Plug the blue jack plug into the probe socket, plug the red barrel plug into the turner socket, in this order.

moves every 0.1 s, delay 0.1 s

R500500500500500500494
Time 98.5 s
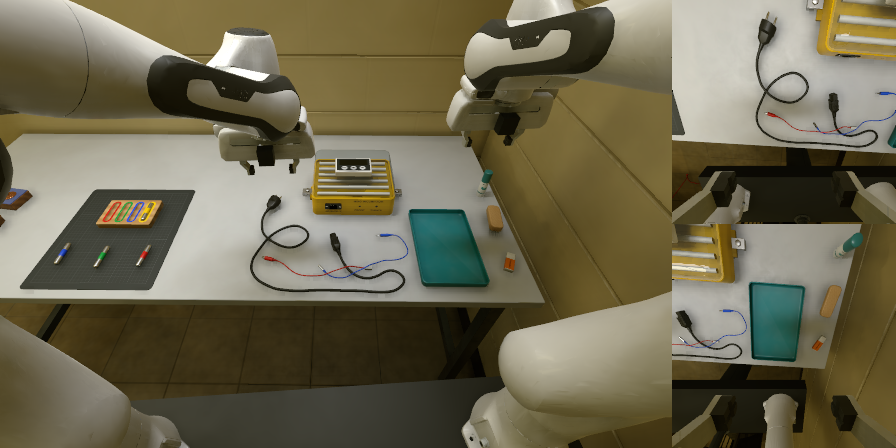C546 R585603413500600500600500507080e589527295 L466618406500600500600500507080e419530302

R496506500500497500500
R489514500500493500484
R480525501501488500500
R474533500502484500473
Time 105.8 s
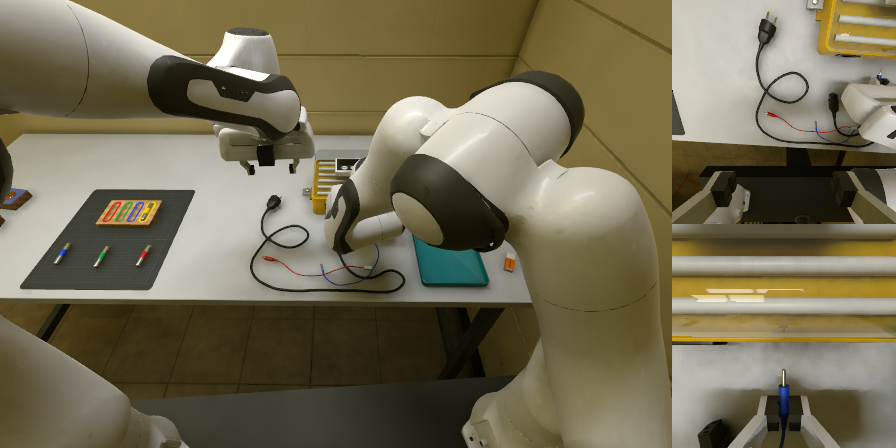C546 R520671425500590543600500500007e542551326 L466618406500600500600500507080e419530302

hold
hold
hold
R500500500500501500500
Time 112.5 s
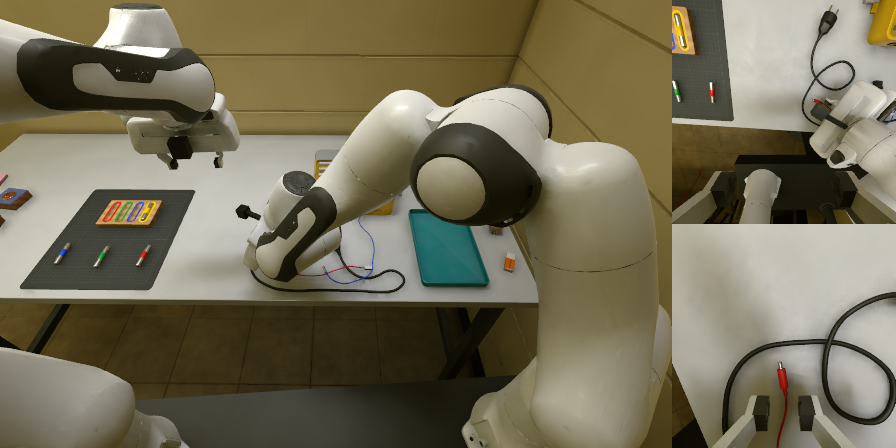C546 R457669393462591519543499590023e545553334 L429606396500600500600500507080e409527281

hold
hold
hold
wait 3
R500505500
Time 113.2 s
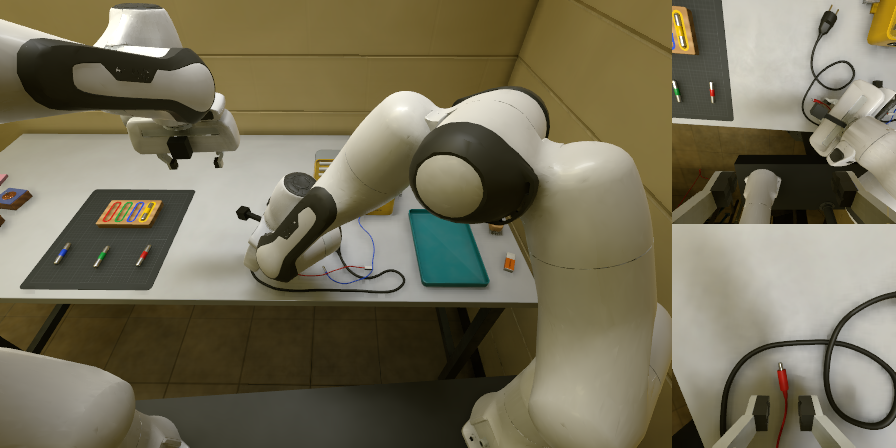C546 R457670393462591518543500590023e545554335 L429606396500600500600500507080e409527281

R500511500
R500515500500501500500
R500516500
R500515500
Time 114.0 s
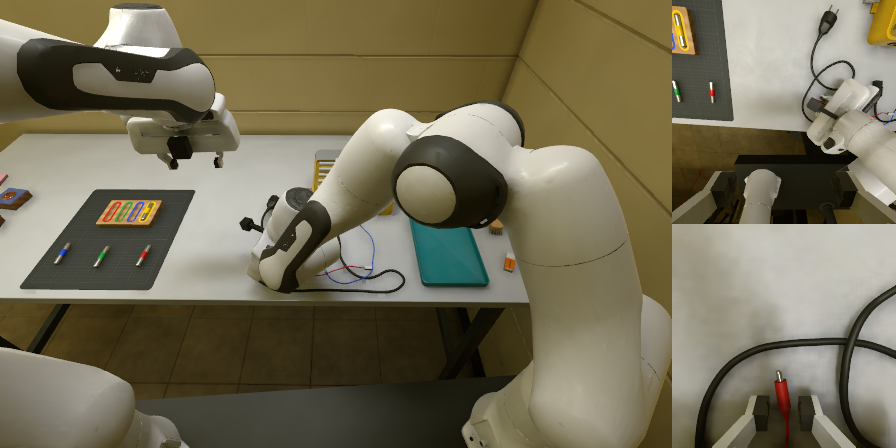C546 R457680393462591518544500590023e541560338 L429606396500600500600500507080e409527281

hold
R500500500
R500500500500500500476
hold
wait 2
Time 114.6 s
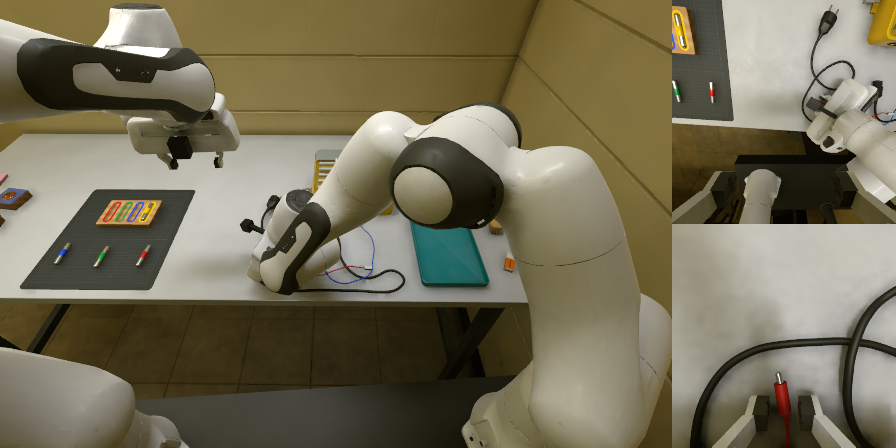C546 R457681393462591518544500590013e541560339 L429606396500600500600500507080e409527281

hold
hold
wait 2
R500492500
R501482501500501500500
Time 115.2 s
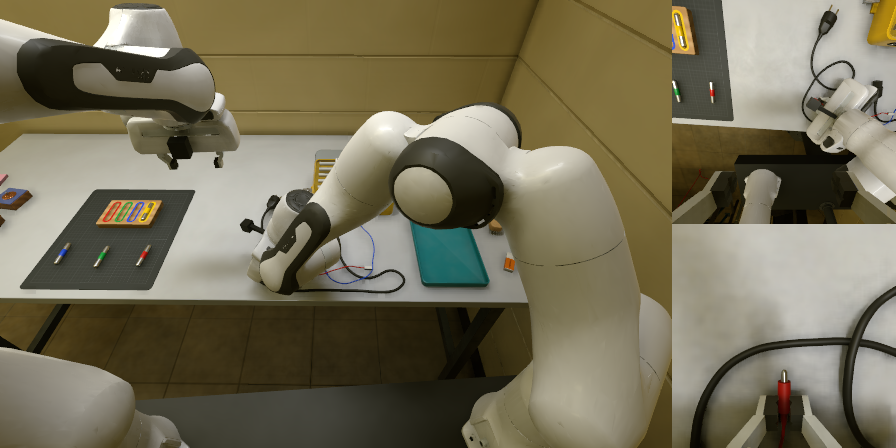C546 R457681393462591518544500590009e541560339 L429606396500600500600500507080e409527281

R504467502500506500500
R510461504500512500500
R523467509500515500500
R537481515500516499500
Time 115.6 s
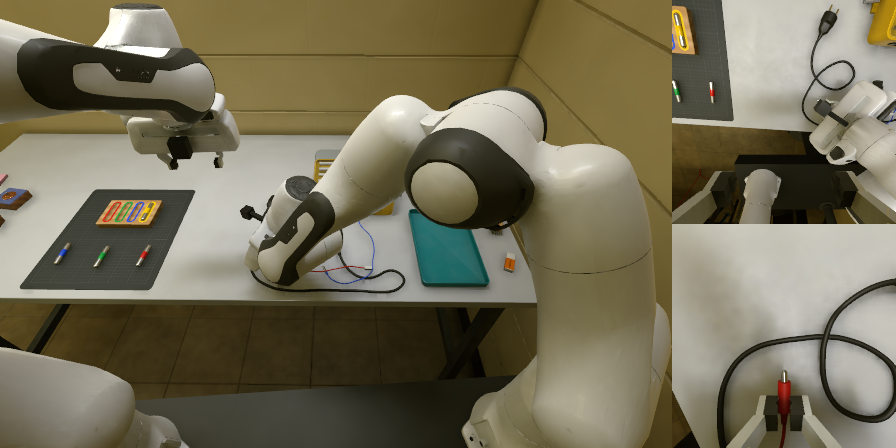C546 R459669394463590522552500585009e544552332 L429606396500600500600500507080e409527281

R545493519500517499500
R545498518500517500500
R546501518500517500500
R547500519500517499500
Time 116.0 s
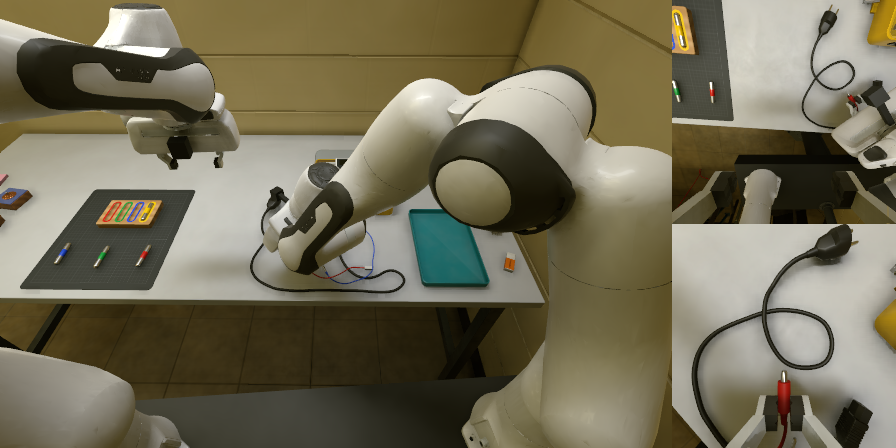C546 R477664401470590531572500570009e549546327 L429606396500600500600500507080e409527281

R546501518500517499500
R546500519500517500500
R547501519500517500500
R547501519500517499500
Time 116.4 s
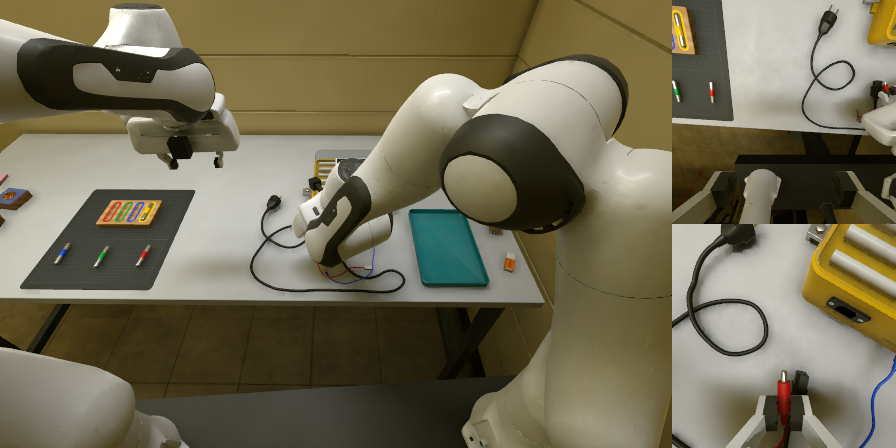C546 R498663409478590537587501549009e552543325 L429606396500600500600500507080e409527281

R546500518500516499500
R546501518501516499500
R545503519501517500500
R542506519500516500500
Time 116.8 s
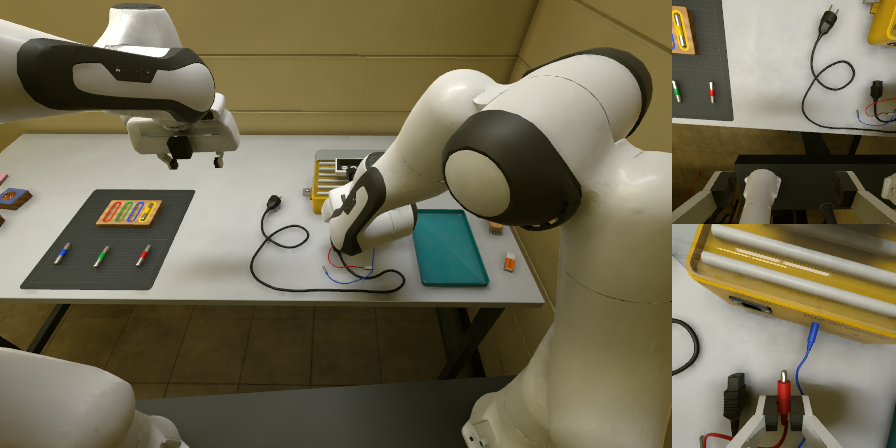C546 R518664418489590542597500525009e553542325 L429606396500600500600500507080e409527281

R532513518500514499500
R518518515500511499500
R506516509501507499500
R502511505501504500500 L500500500
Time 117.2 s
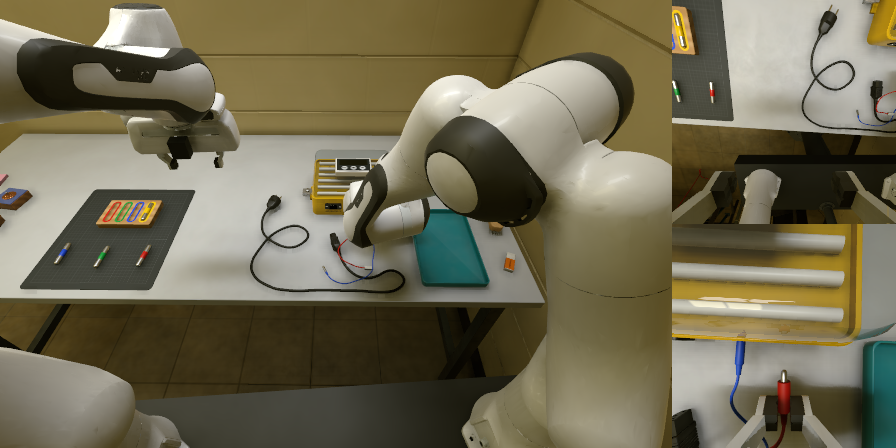C546 R532669425498590543600500504009e551546330 L429606396500600500600500507080e409527281

R500505502
hold
R500500500
hold
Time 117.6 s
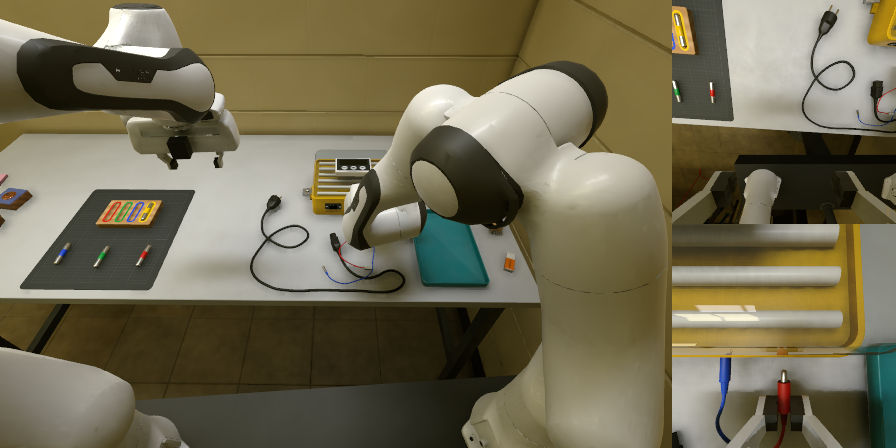C546 R533671427500590544600500500009e548549332 L428606396500600500600500507080e409527281

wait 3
R500501501
R500502503501500500500
R500503504502500500500
R500503505
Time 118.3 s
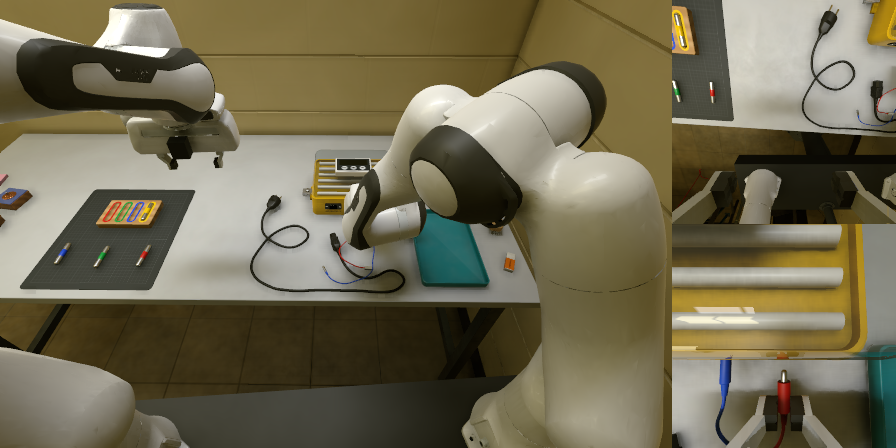C546 R532672428500590544600500500009e548549332 L429606396500600500600500507080e409527281

R500501506
R500500506
R500500505
R500500505
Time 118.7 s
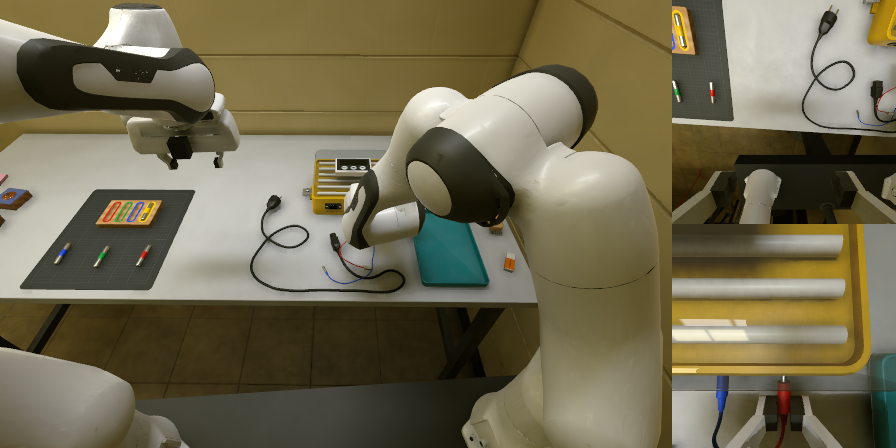C546 R532673430500589545600500500009e548551334 L429606396500600500600500507080e409527281

R501498506
R501498506
R501498507
R501497508
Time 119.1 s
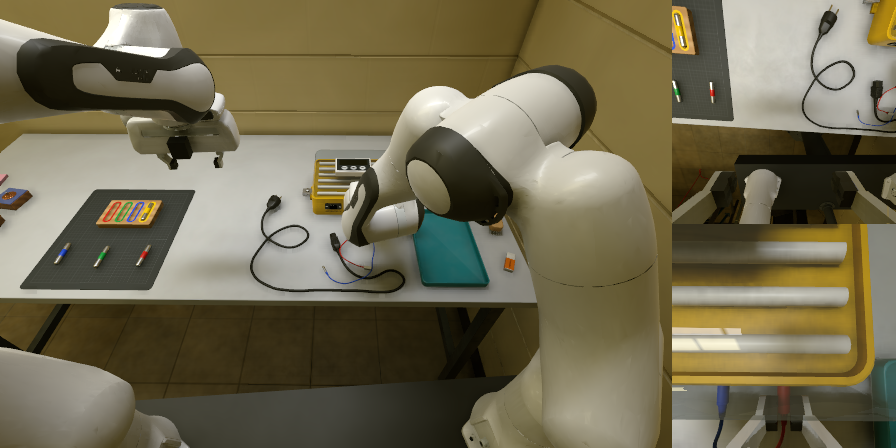C546 R532673431500590544600500501009e548551335 L429606396500600500600500507080e409527281

R501497510
R501497511
hold
hold
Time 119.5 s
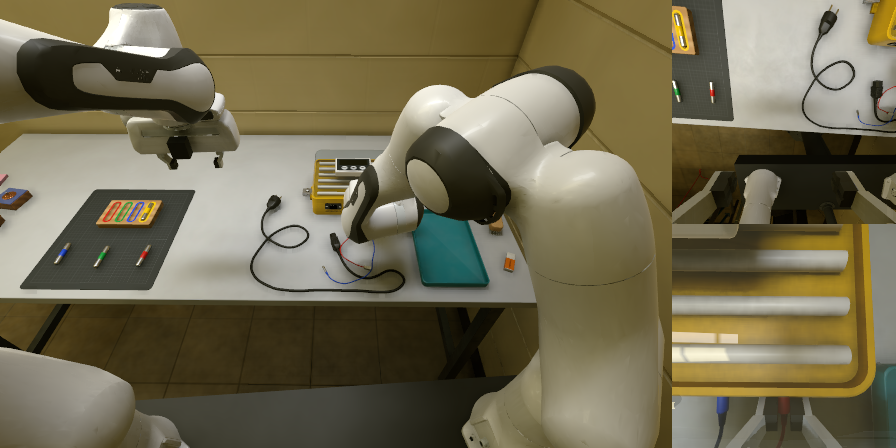C546 R532673433500590544600500501009e548552336 L429606396500600500600500507080e409527281

hold
R501498503501501500500
R501499499
hold
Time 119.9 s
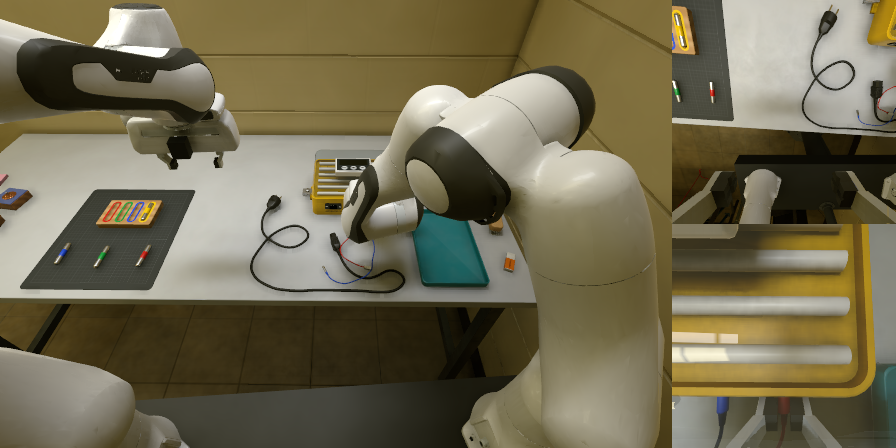C546 R532673433500590544600500500009e548552335 L429606396500600500600500507080e409527281

R501500499500500500500
hold
hold
R501500499500500500515
hold
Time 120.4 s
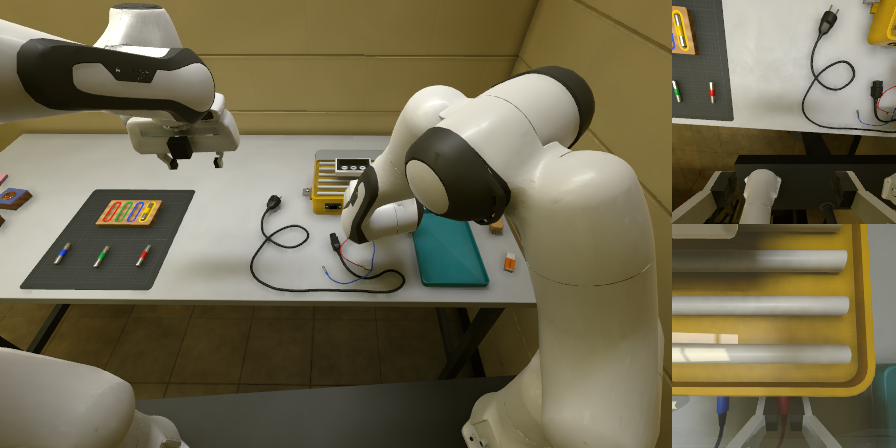C546 R532673433500590544600500500009e548552335 L429606396500600500600500507080e409527281

hold
hold
hold
hold
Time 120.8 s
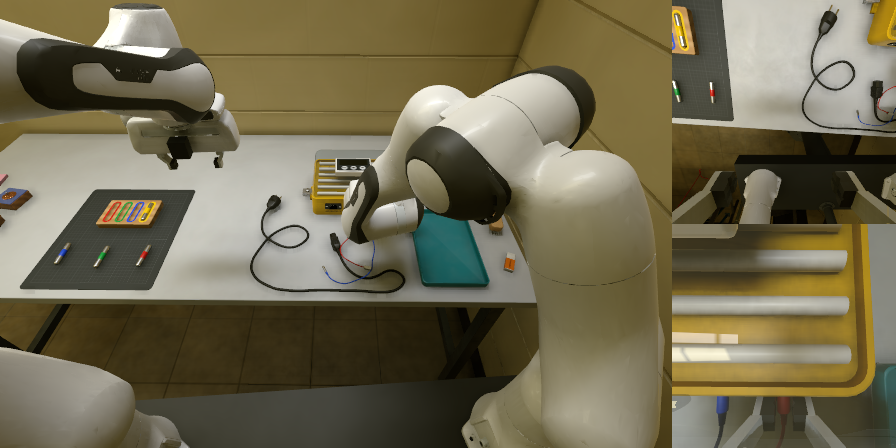C546 R532673432500590544600500500023e548551335 L429606396500600500600500507080e409527281

R500496497
R500489494
R499478490501500500508
R499466484503500500500
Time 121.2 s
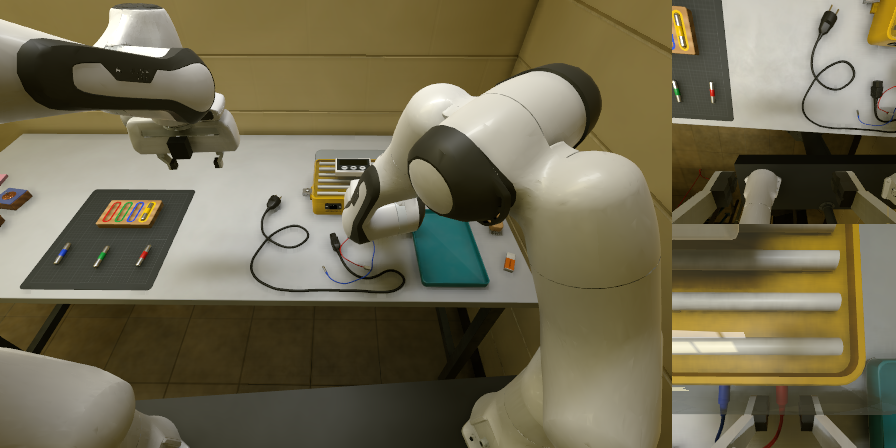C546 R533670431500590544600500500024e549550333 L429606396500600500600500507080e409527281

R500460480505501500516
R500458479505501500500
R499463482505500499500
R499469485504500499500
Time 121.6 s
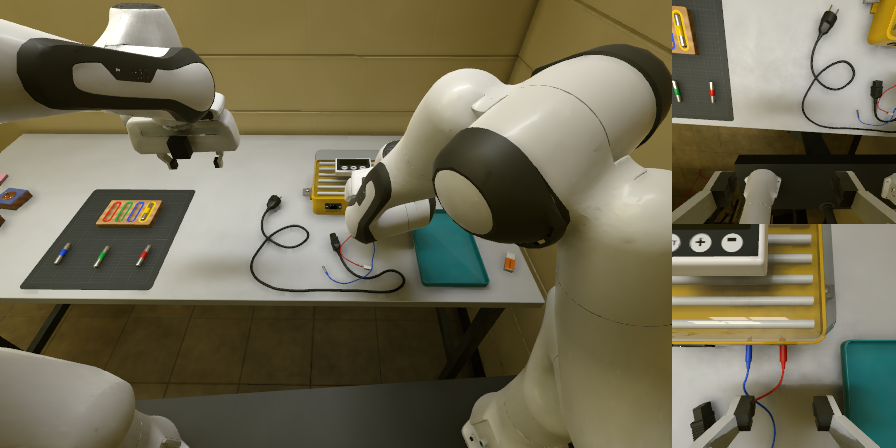C546 R533654423499587550600501500048e551540317 L429606396500600500600500507080e409527281

R499477489503501499500
R500485493502501500500
R500492497
R500497500501500499500
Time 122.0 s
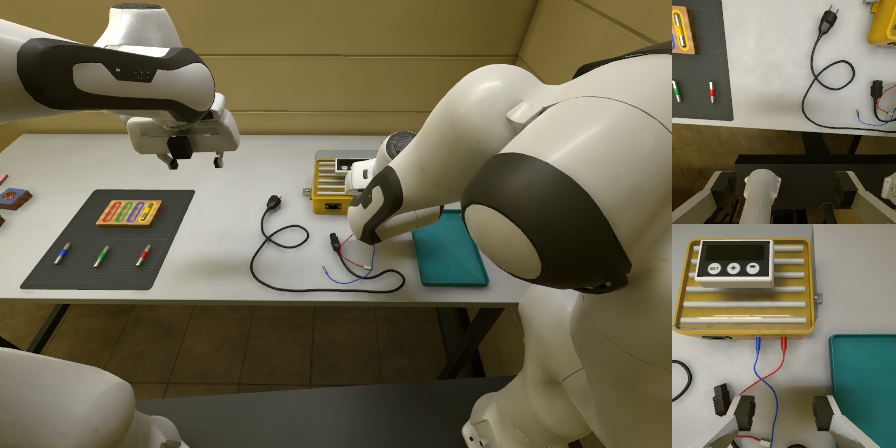C546 R532643418499584554600501500048e553537305 L429606396500600500600500507080e409527281

R499499500
hold
hold
hold
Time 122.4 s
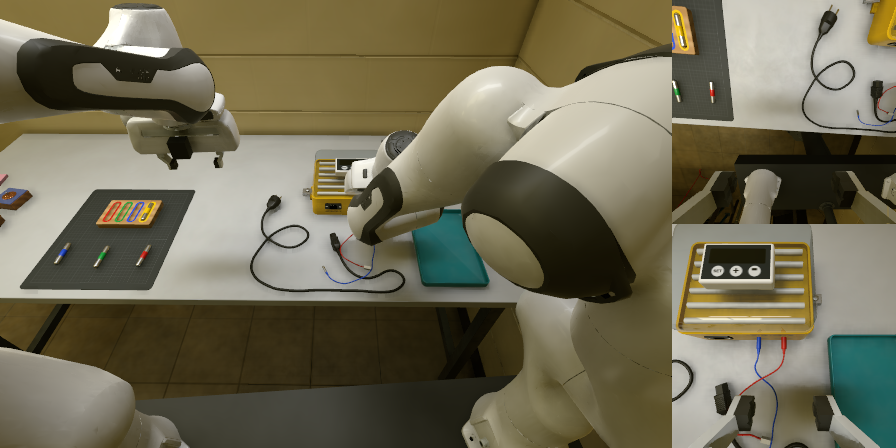C546 R532642417500584554600500500048e552537304 L428606396500600500600500507080e409527281

hold
hold
hold
hold
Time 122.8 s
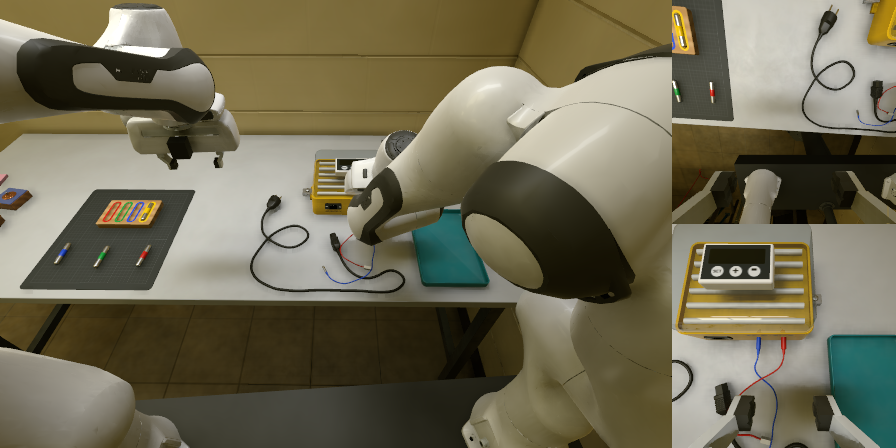C546 R532642418500584555600500500048e552537304 L429606396500600500600500507080e409527281

hold
hold
hold
hold
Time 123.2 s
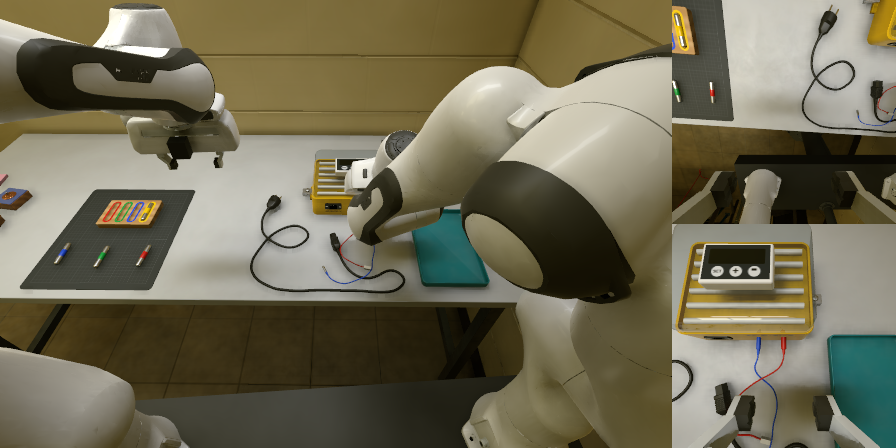C546 R532642418500584555600500500048e552537304 L429606396500600500600500507080e409527281

done
